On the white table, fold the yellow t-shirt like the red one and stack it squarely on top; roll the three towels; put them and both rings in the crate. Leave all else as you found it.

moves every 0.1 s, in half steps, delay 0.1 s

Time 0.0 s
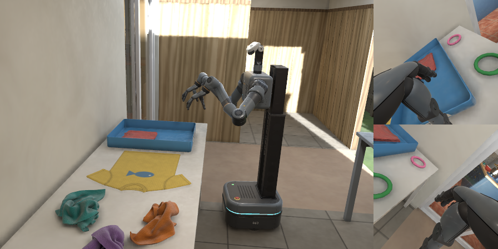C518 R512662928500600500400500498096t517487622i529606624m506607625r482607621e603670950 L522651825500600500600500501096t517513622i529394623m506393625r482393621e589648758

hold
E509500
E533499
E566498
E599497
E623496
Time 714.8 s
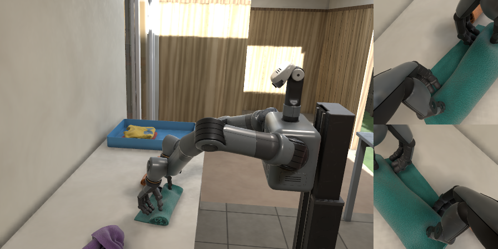C518 R480692593534594494406533489030t516523623i526570625m506570624r485570621e554632661 L472691553534594494584466457030t517476624i526430625m506430625r485430621e521584487

R500500498501500512500 L500502500503500514500
R500500498
hold
hold
hold
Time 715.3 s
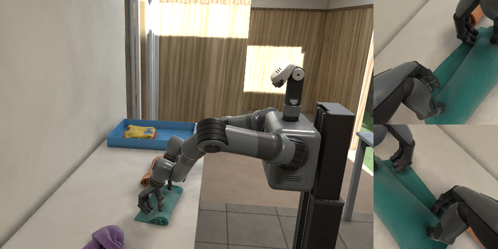C518 R479692593525597495403524489032t516523623i526571625m506571624r485571621e557633663 L472692553525597496587476456033t517478624i526429625m506428625r485429621e522584484

R502490500503500506500 L502488500501500506500
R502478500503500514500 L502478498501500514500m500501500e509502471
R504474500504500518500 L502472498502500518500
R506474499504502518500 L504474500504500516500
R504474500504502516500 L504476500504502516500
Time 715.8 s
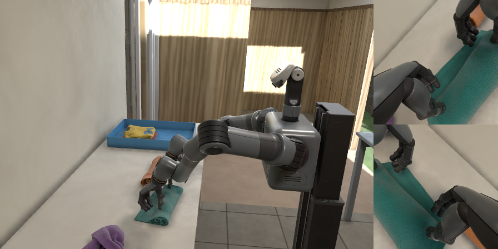C518 R479689593517599497402516490032t516523623i526571625m506571624r485571621e558632665 L472688553516599496588484456033t517478624i526429625m506429625r485429621e523584479

R502476500504500516500t501501500 L504476500504502516500t500499500r500501500
R502476500504500516500i500499500m500499500 L502476500504500516500i500501500
R508478499504500518500t500497500i500503500m500503500r500503500 L506478499504500516500t500503500i500497500m500497500r500497500
R522486496504500518500t500496500 L522488498504500518500m500496500
R538498494504500520500e528506517 L538498494504500520500i500498500m500498500
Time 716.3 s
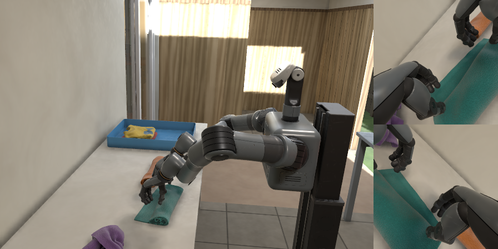C518 R480682593501600500400501491032t517523623i526571625m506572624r485572621e562632667 L472681553502600500589499455033t517478624i526429625m506429625r485429621e526586471

R546504493504500520500t500494500i500505500m500505500r500505500e532510517 L545504491504500522500t500505500i500495500m500495500r500495500e514528462
R545504491504500520500t500497500i500502500m500502500r500502500e534514514 L545504491504500522500t500502500i500498500m500498500r500498500
R546506493504500520500t500493500i501507500m500507500r499507500e533518511 L546504493504500520500t500507500i501493500m500493500r499493500
R542506494504500520500e531518509 L542506496504502518500
R526504495 L526504497501502512500
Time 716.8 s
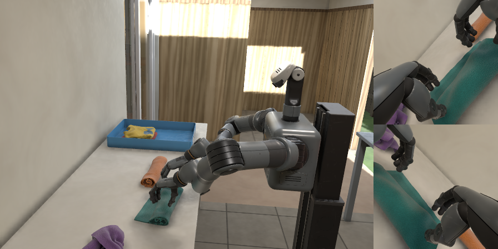C518 R490682592482598504402483491045t517516623i526577625m506578625r485578621e570635671 L483681551482598504588518456044t516483624i526423625m506423625r485423621e530593461

R508500497500500504500 L510502499500500504500m500498500
R500502500
hold
R500500500500500498500t500504500i500497500m500497500r500497500 L500500500500500498500t500496500i500503500m500503500r500503500
R502504500499500490500t500507500i500495500m500495500r500495500 L502506500497500490500t500494500i500505500m500505500r500505500
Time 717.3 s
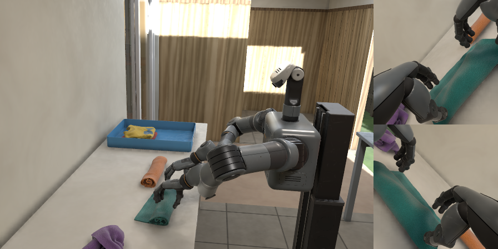C518 R493683591477597505403477491053t517512623i527582625m506582625r484582621e573637672 L486682551477597505587523455053t516488624i527419625m506418625r484418621e531596459

R504512500496500480500t500509500i499493500m500493500r501493500 L502512500496500480500t500492500i499507500m500508500r501507500
R502516500495500476500t500511500i499489500m500489500r501489500 L502516500495500476500t500489500i499511500m500511500r501511500
R502516500495500476500t500501500i500499500m500499500r501494500 L504516500495500476500t501498500i500502500m500501500r501506499
R502516500496500484500t501512498i499493499m500496499r500495500 L502516500496500484500t501487498i499508499m500504499r501506499
R500518500497500492500t500501500i500496500m500496500r500497500 L500516500499500492500t500498500i500504500m500505500r500504500
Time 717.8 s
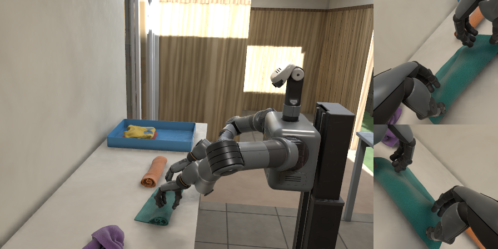C518 R495686591493600502401493491032t517523624i526572625m506572625r485571621e570635671 L487685551493600501589507455033t517477624i526429625m506428625r485429621e529592462

R500520500499500494500t500502500m500495500r500496500 L500518500500500496500t500497500m500505500
R500518500t500500501i500497500m500496500 L498518500500500496500t500502500i500500501m500502500r500502500
R498518500500500496500t500505499i500497499m500499499 L498518500500500496500t501492498i500505499m500501499r500505500
R498518500498500496500t501514497i499492498m500497499r500496500 L498516500500500496500t500500501i500502500m500502500r500501500
R490510501t500501500i500499500m500500501r500498500 L492510501t500498500i500503499m500501500r500503500
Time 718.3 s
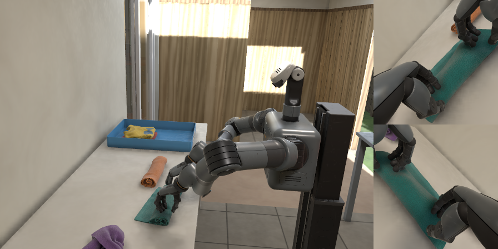C518 R495691591499600501400499491023t517527623i525566624m506568624r486567621e570637670 L487690551499600501589501455023t517472623i525433625m506432624r486434621e528594464

R482502504500500498500t500506499i500497500m500498500r500496500 L482504502t500492498i500506498m500503499r500504500
R478498504t499493502i500504502m500500501r500502500 L478500504t500501500i500498500m500500501r500498500e493492513
R478500502i500503501 L478500504m500500501
R478500502e488494497 L478500502i501494502m500498501
R480500504i500502500 L480502502
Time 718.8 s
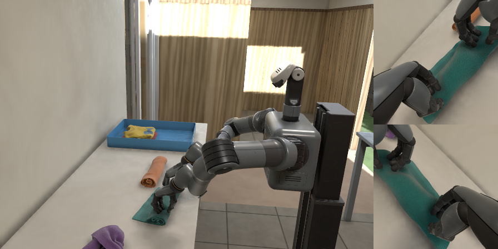C518 R491692592500600500400500491019t517530623i525565625m506566625r486565621e568637669 L483691551500600500589501455019t517470623i525436624m506434625r486435621e526594467

R480500504i500502500 L478500502
R478500502m500499500 L478500502
R478500504 L478500502
R478500504 L478500504
R478500504 L478500504
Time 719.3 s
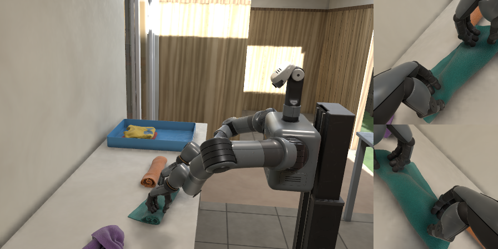C518 R485692593500600500400500491022t516528624i525567625m506566625r486566621e565636668 L477691552500600500589500455023t517472623i525433625m506434625r486434621e525594469

R480500502 L480500504m500501500
R488500501m500501500
L496500500i500501500
hold
Lm500499500
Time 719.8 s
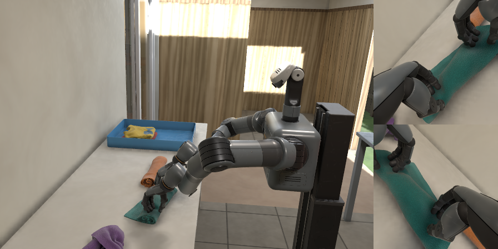C518 R481693593500600500400500491022t516528624i525567625m506566624r486566621e563636666 L473691553500600500589500455022t517472623i525433625m506435624r486434621e524594470

hold
Ri500499500 L502500500
R510500499 L510500499i500500499
R520500498 L520500496
R526500495 L526500495
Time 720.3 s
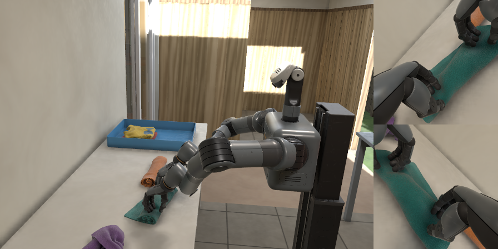C518 R482692593500600500400500491022t516528624i525566625m506566625r486566621e564636667 L474691553500600500589501455022t517472623i525434625m506434624r486433621e525594470

R528500495 L528500495e505494491
R526502495 L526502497
R524500495 L524500497
R524500497 L526500497
R526500497 L526500495
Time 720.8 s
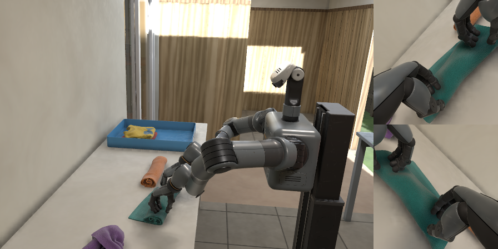C518 R489692592500600500400500491022t516528624i525566625m506566625r486566621e567636668 L481691552499600500589501455022t517472623i525434624m506434624r486433621e526594467

R526502495 L526502495i500500501
R525500493 L526500495
R526500495 L526500495
R526500497e509494507 L526500497i500501500
R526500497 L526500497
